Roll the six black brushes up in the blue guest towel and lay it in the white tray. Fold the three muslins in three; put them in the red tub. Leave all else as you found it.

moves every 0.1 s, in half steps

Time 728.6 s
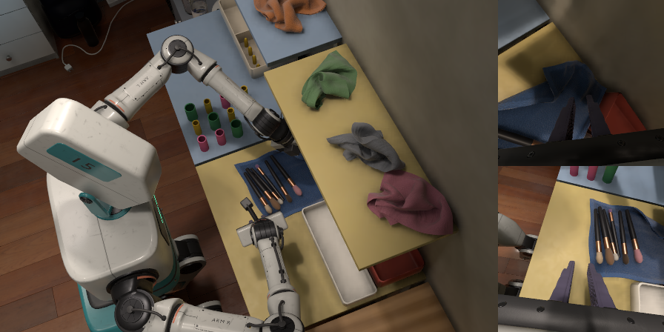C562 R470868401487586549593493537027e488778301 L521861447561579500577441476024e422781488

L454496514483478504500
L456498512485478505500e472494521
L457500511484480507500e474494518
L457500508485480508500
L457500508486480507500
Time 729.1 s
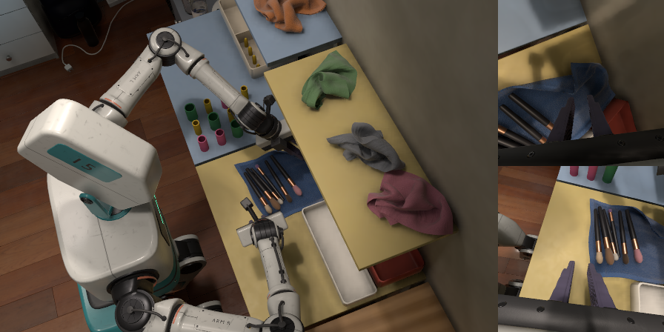C562 R470868401487586549593493537027e488778301 L508860450556583500583444505027e413780494

L459500508486482507500
L461502506486482507500
L463500503486484507500
L466502503488486508500
L469502503489486509500
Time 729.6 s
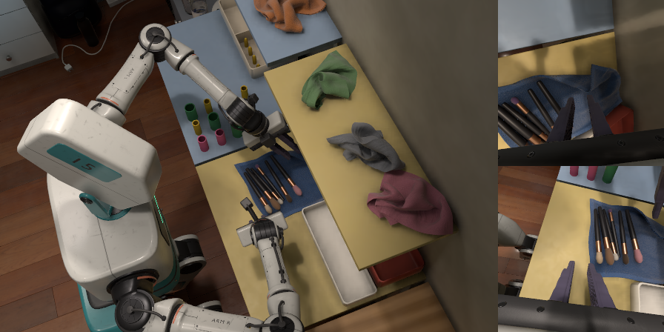C562 R470868401487586549593493537027e488778301 L497860452551586498583451525027e406780498

L472500502491488508500
L476500501492490506500
L480500499493490505500
L487500500495494503500
hold
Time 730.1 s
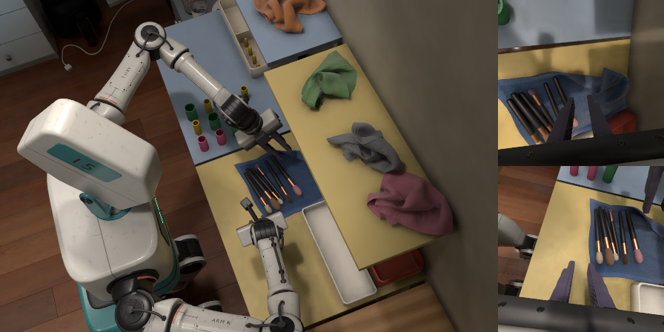C562 R470868401487586549593493537027e488778301 L491860452547588496583458536027e403780500

hold
hold
L490502499499500502500
L479502500496502505500
L470502501495502506500
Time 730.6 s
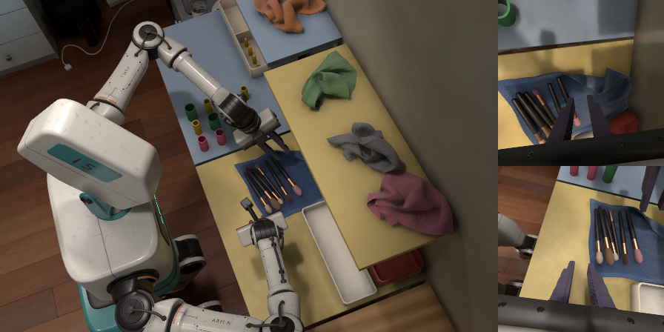C562 R470868401487586549593493537027e488778301 L489860452545589494584460536027e401781501

L467500501494502508500e477492509
L463502500492502509500
L462502499494500510500
L459504499492500512500
L457506501492502512500
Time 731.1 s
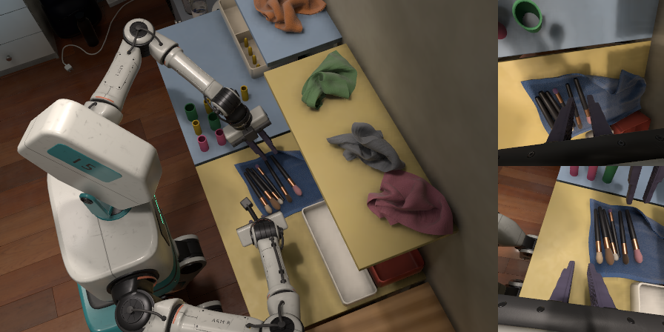C562 R470868401487586549593493537027e488778300 L479861452537592488587469538027e395780503

R509502502499498502500 L456506499491500513500
R516502506496496502500 L456506499491500513500
R520502507495496503500 L456508499490500515500
R522502508493494505500e504502514 L454510498490500515500
R522504508495494503500e504502517 L454516498489500517500
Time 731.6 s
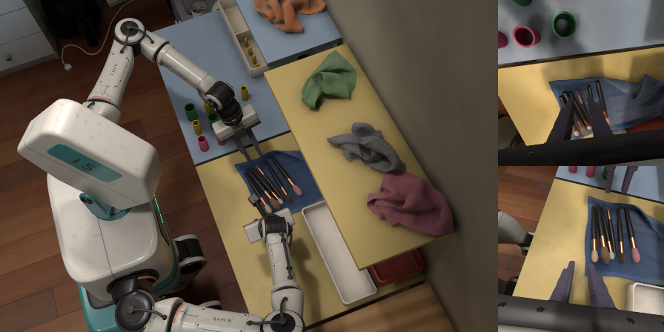C562 R474869402483588545592497540027e489779303 L467862452526594480590484540027e388781505

R522504508495496503500 L452522498489498519500
R519506506495496503500 L457526498491498516500
R515506507496496502500 L467528498492498512500
R512512508498496499500 L480528499495500509500
R512518505497498497500 L490528499
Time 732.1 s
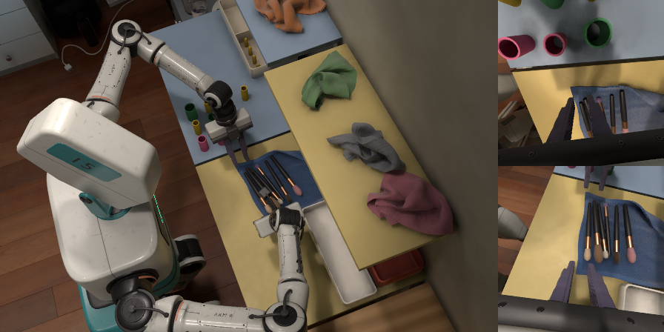C562 R479871404480589541590500544027e490782307 L457869451514595472591499542027e385784506

R507522504 L496530499
R505524504498498499500 L498530499
R505524504 L500526500
R503520503 L500522500
R500512500 L500514500
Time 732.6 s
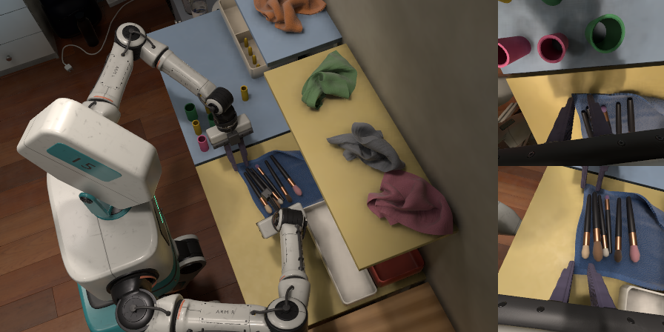C562 R480877405480590539589500545026e490785310 L456877451513595472591500541027e387787506

hold
hold
R501504498500500500495 L502504501499498502495
R503504500500500500490 L503504503499498502490
R504504501 L504504501500500500500
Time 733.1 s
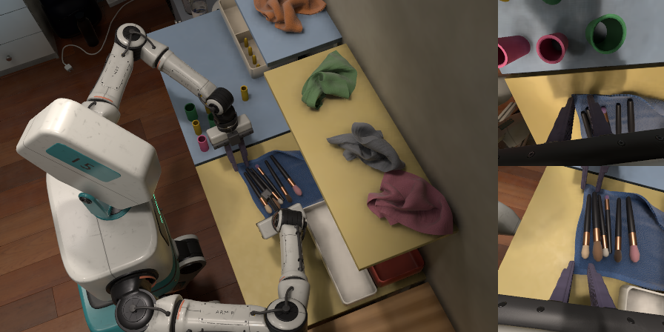C562 R480876405481590540589499545021e490785310 L456877451513595472591500542027e387787505

R503504503497500500490 L504504501500500500490
R502504501 L503504503502500501493
R502504501499500502497 L503504503500500500492
L503504503500500500500
R504504501500500500497 L503504503500500500497
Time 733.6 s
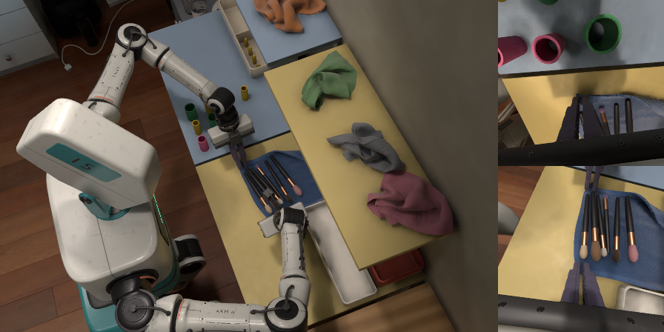C562 R481876406480590539589500545007e490785311 L457877451513595472591500542008e387787505

L504504501
R504504501 L504504501
R504504501
R504504501 L503504503
R503504503500500500490 L503504503500500500490
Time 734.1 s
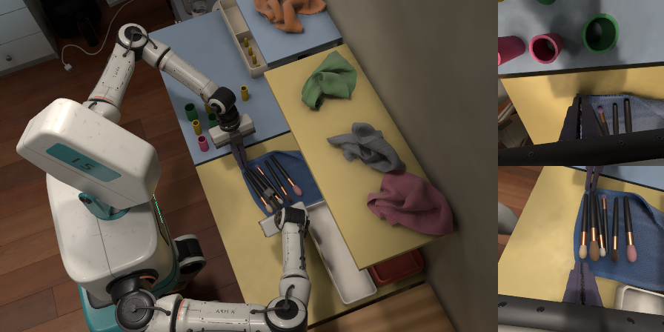C562 R482876406480590539589500545003e490786311 L458877451513595472591500542004e388787505

R502504501
hold
hold
hold
R495504496499500502500e500494503 L496504499500500503500e502502501
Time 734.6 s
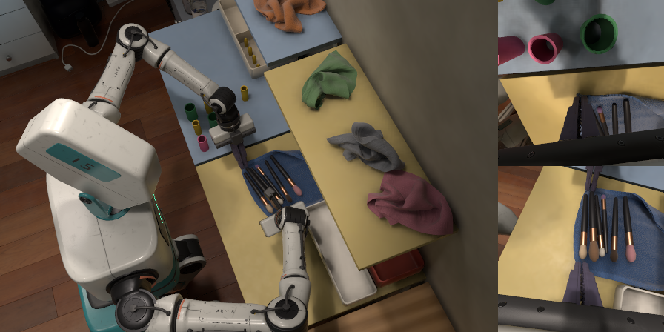C562 R482876406480590539589500545003e490786311 L458877452513595472591500542003e388787505

R488504492497500503500 L490504497499500504500e502496501
R482502490496500507500 L482502493498500506500e500494500
R478500489496500507500 L478500492496500507500
R478498489496500507500 L477500493496500507500
R476496488496500507500 L477496493496500507500
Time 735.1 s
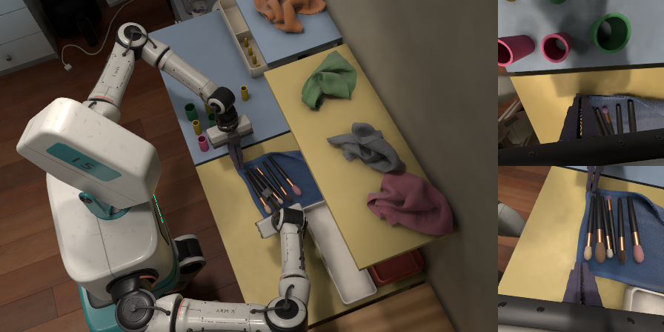C562 R478876404476590537589505545003e490785311 L454877450509595470591505542003e387786505

R478492489496502507500 L478492492496500507500
R479488490496502507500 L481488492496502507500
R481486492496500507500 L484486494496502507500
R482484493496500507500 L488484495498502506500
R485484496498502506500 L490484497498502506500
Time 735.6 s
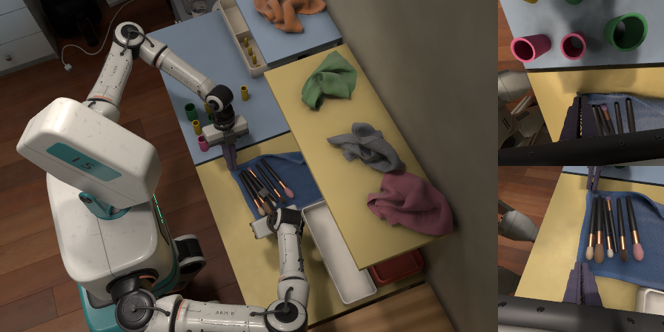C562 R472873402471589535589512544003e490784309 L449874448503594467591512540003e386786506

R490488497497502503500 L491486498
R494494498
R497498500499500502500 L498498499499500502500
hold
R500500500
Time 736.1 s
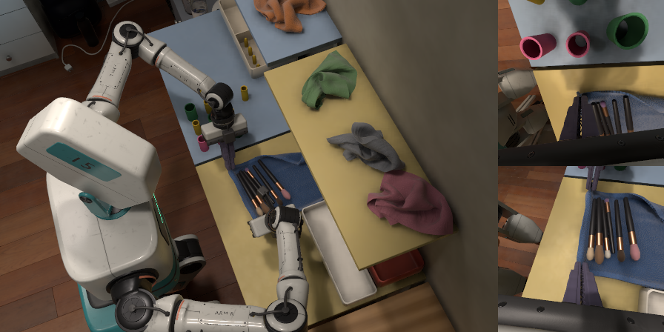C562 R471871401470589534589514543003e490783309 L448872448501594466591514540003e385785506

hold
hold
hold
hold
hold
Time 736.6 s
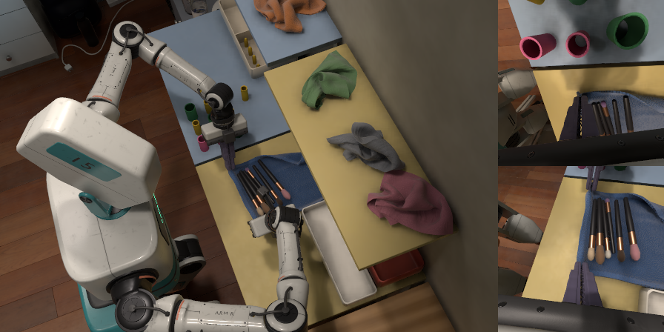C562 R471871401470589534589514543003e490783309 L448872448501594466591514540003e385785506

hold
hold
hold
hold
hold
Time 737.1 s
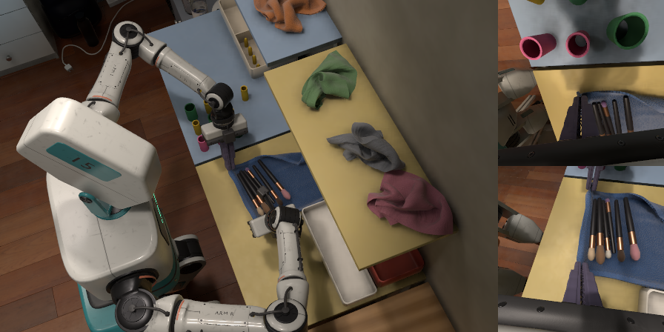C562 R471871401470589534589514543003e490783309 L448872448501594466591514540003e385785506

hold
hold
hold
hold
hold
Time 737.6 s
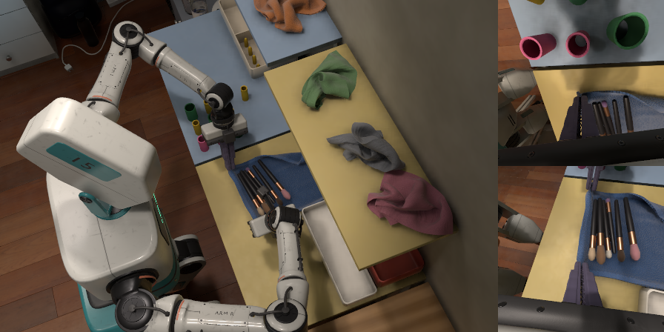C562 R471871401470589534589514543003e490783309 L448872448501594466591514540003e385785506

hold
hold
hold
hold
hold
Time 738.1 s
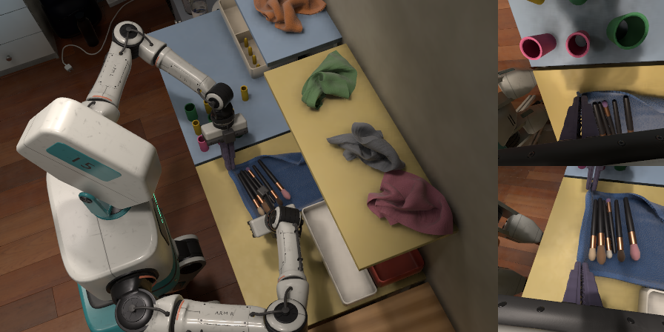C562 R471871401470589534589514543003e490783309 L448872448501594466591514540003e385785506

hold
hold
hold
hold
hold
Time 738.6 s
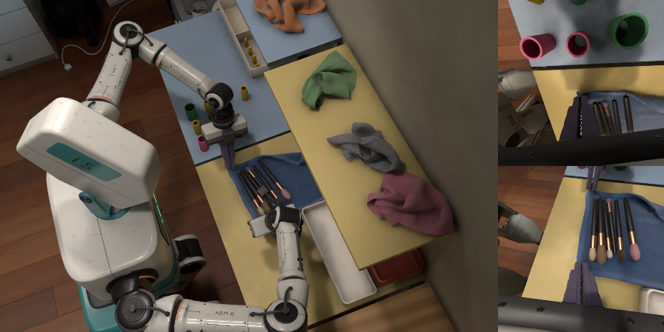C562 R471871401470589534589514543003e490783309 L448872448501594466591514540003e385785506

hold
hold
hold
hold
hold
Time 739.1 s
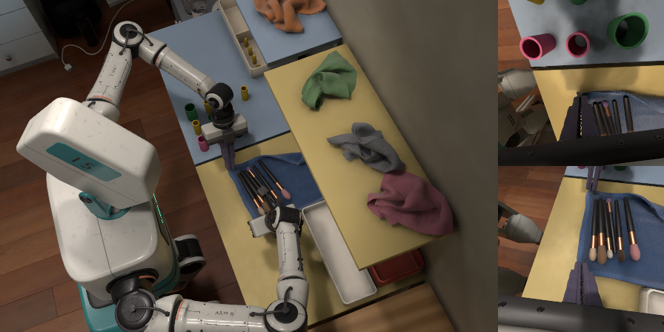C562 R471871401470589534589514543003e490783309 L448872448501594466591514540003e385785506

hold
hold
hold
R498500499 L497500500
R496500499 L496500499
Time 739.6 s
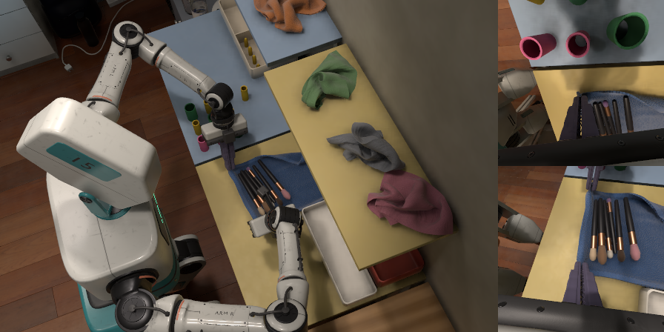C562 R471871401470589534589514543003e490783309 L448872448501594466591514540003e385785506

R491500495 L491500498
R487500494 L488500495
R484500494 L484500494500502503500
R481500494500502503500 L482500493
R478500492 L481500492
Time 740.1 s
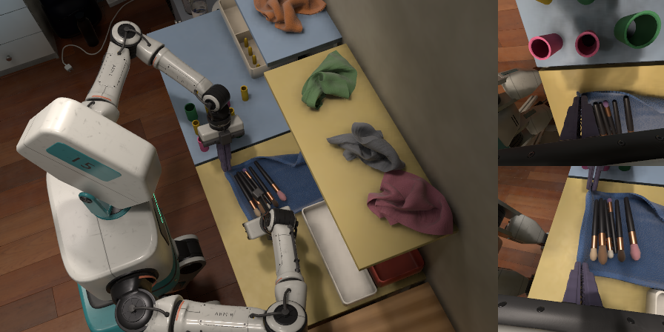C562 R467871400469589534589514542003e490782308 L445872447500594466591515539003e384785506

R475498489499500502500 L478500492499500502500
R474498491499500502500e498490499 L475500492
R472500489497500503500e498488499 L475500492499502502500e486496504
R472500489 L478498492497502503500
R477500491499500502500 L478498492
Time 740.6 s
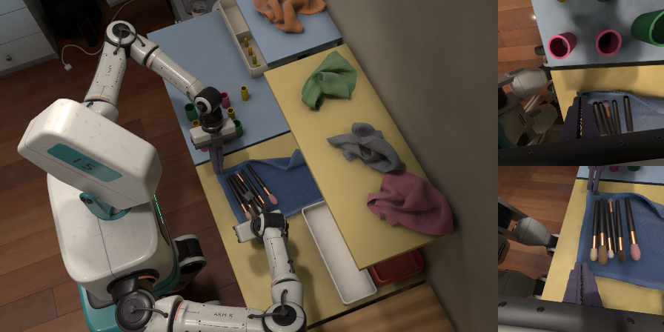C562 R460871397468589534589516542003e490780307 L439872444498594465591516538003e380785507

R477502491 L478500492
R478500492499502502500 L480500493
R482500493 L484500494500502503500
R485500496 L488500495
R491500498 L493500496
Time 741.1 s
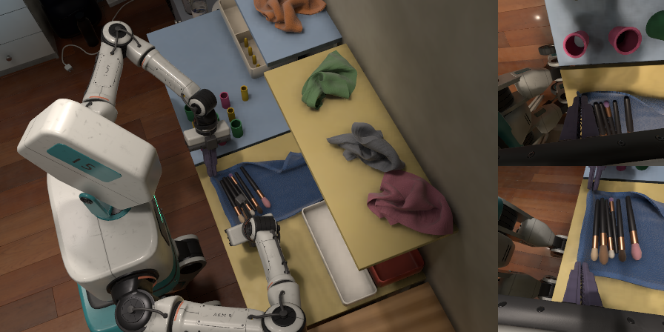C562 R455871395468589533590517541003e489779306 L434872443497594465591517538003e377785507

R494498498 L493500499
R500494500 L499496502
R504490501 L504490501
R507488504 L509486502
R509486505 L509486505
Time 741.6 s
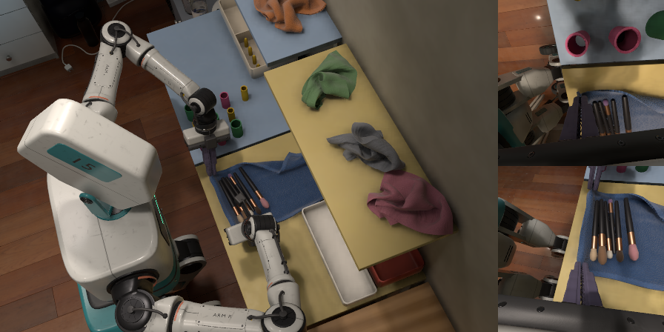C562 R455870395468589533590517541003e489779306 L434870443497594465591517538003e377785507

R509486505 L509486505
R510486503 L512486505
R513486506 L513484506
R515484507 L513484506
R515484507 L515484507
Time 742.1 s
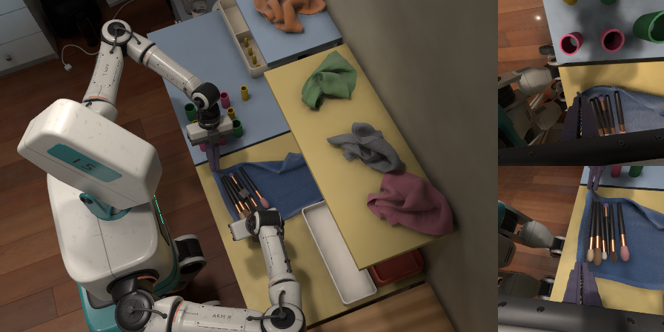C562 R458865397468589533590517541003e489778305 L437866444497594465591517538003e378784507

R516484506e499490502 L518484507
R519484508e499490504 L519484508500500497500
R521484510501500498500 L519484508
R521484510 L521486510501500498500
R521486510503500497500 L522486511501500498500
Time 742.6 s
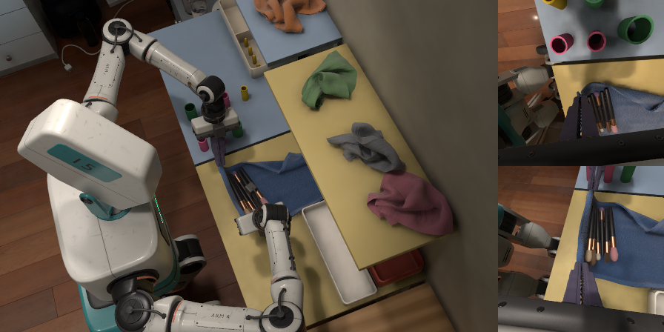C562 R463861399469589534590516541003e489776306 L442862447498594465591516538003e380783507

R523488509501500496500 L522486511503500497500
R525488511502500494500 L523488509502500494500
R524488512502500494500 L525490511502500494500
R525492511 L527492512502500494500e510492498
R525496511501500498500 L525494511e513492498
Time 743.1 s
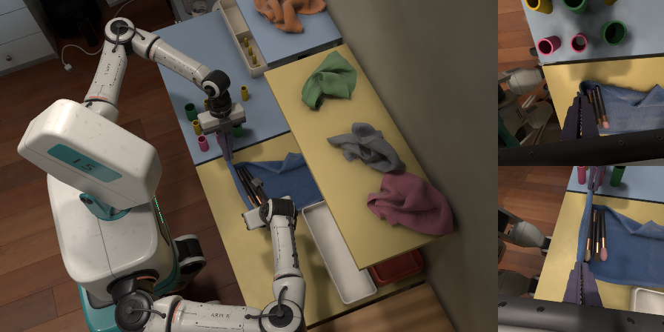C562 R470858402472589535590512542003e489775307 L449858450502594467592511538003e382781506

R522500511501500498500 L522498511e513494498
R513500506 L513502506
hold
R500500500 L500500500
hold
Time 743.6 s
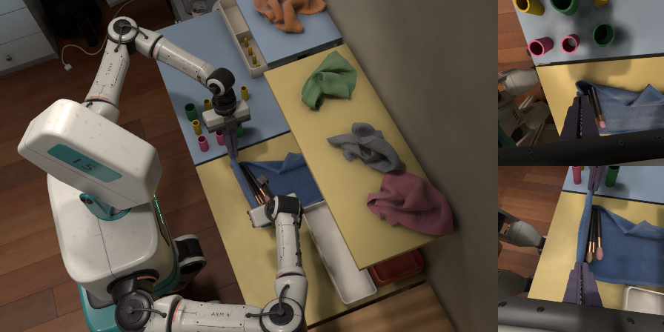C562 R473858404473589536590511542003e489776308 L452858451503595467592510538003e384780506

hold
hold
hold
hold
hold
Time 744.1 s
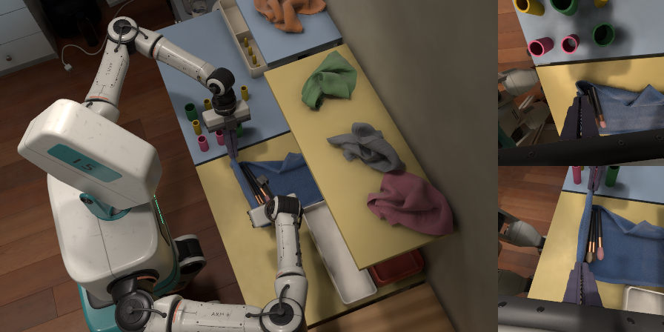C562 R473858404473589536590511542003e489776308 L452858451503594467592511538003e384780506

hold
hold
hold
hold
R502500501 L502500501
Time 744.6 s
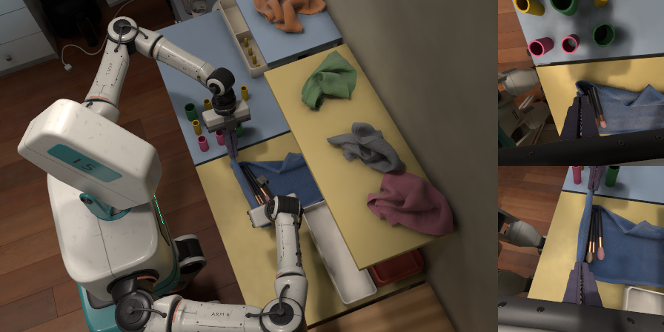C562 R473858404473589536590511542003e489776308 L452858451503594467592511538003e384780506

R503502503 L506500502500498500500
R506502502499500502500 L507500504499498502500
R510504503 L510502503
R513504506499502504500 L512504505499500504500
R515506507498502506500 L515508507498500506500
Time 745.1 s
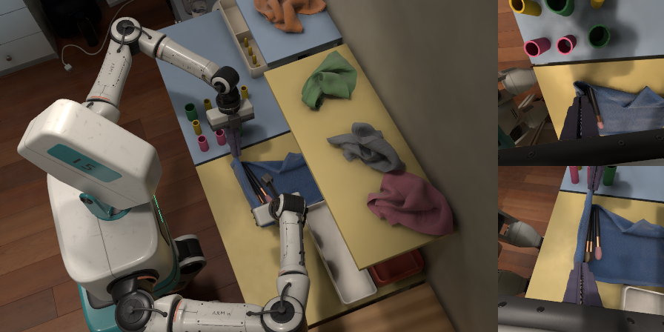C562 R476859405471589535590513541003e490777309 L455859452501594466591513539003e386781505

R518508507498500506500 L516510509498500506500
R516512509498500506500 L515512507498500506500
R515514507496500507500 L516512506496500507500
R515514507496500507500e502510520 L516516506496500507500
R516516506496500507500 L515518507496500507500
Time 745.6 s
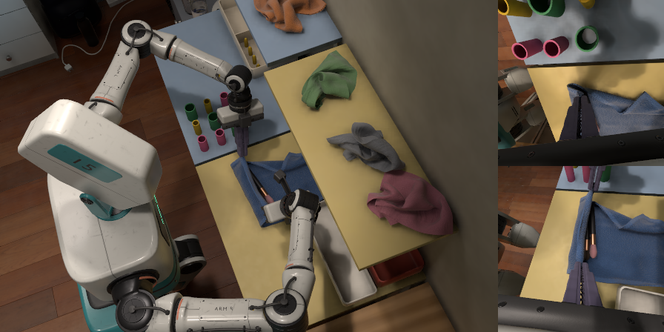C562 R480862407465588532589520541003e490781314 L459863454495593463590520538003e393782504

R513516506496500507500 L512516508496500507500
R509516505496500507500 L510516506498500506500
R509514505498500506500 L509516502498500506500
R509514502499502504500 L506514502499500504500
R506512502497502503500 L506510502499500504500
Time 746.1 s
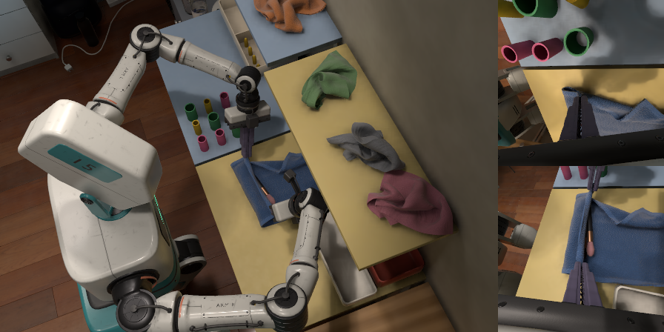C562 R483866408460587530588526540003e490786318 L461867455490592461589526537003e399785502

R504508501499500502500 L503506503
R503506503 L502504501
R502502501499500502500
R500500500 L500502500
L500502500499500502500
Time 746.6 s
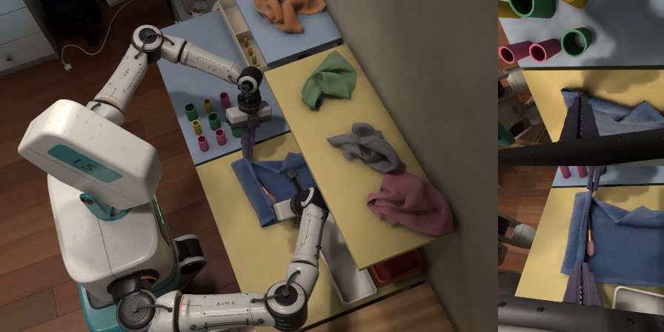C562 R483867408459587529587528540003e490787319 L462868456489591461589527537003e400785501

hold
hold
hold
hold
hold
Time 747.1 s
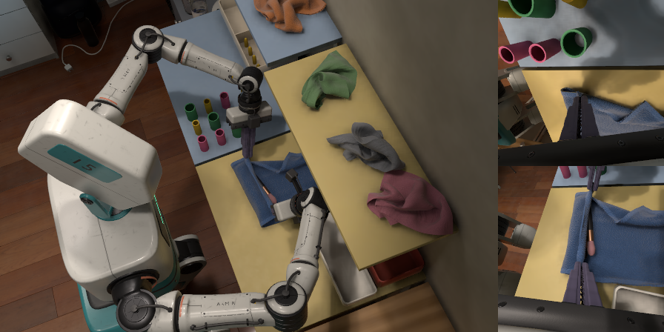C562 R483867408459587529588527540003e490787319 L462868456488591461589527537003e400785501

hold
hold
hold
hold
hold
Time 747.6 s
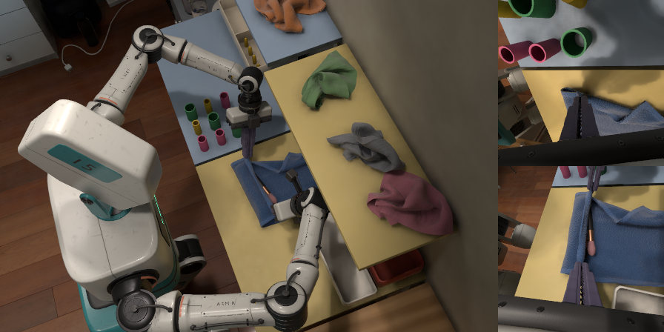C562 R483867408459587529588527540003e490787319 L462868456488591461589527537003e400785501

hold
R503500500500500500510 L502500501500500500510
L503498503
R503500503 L504498501
R503498503500500500514 L504498501500500500504
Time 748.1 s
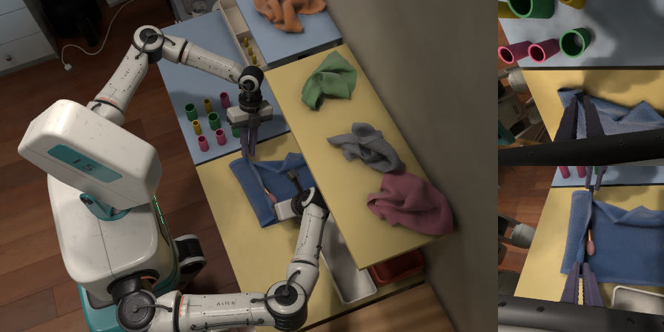C562 R484867409460587530588527540016e490787320 L463868456489591461589527537017e400785501

R503498503
R504498501500500500505 L503500503500500500505
L504498501
R503500503 L504498501
hold
